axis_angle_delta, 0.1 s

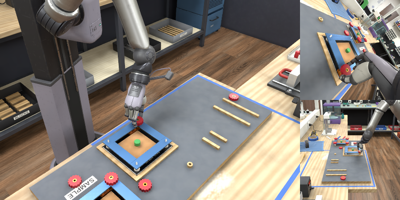R 419 -302 58, 0 0 -100, 0 -100 0, 21, tips 12 16 105, 13 62 105, 6 37 62, -8 34 55. Camera 690 -921 660, -28 74 -61, 94 35 0

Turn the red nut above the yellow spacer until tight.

position: 0.0 0.0 0.0; rotation: 0.01 0.00 -1.00 11.0; gripper: 0.4; thumb: 0.1 1.2 -0.3; index: 0.2 -1.6 -0.3; middle: 0.0 0.0 -0.3; ring: 0.0 0.0 -0.2
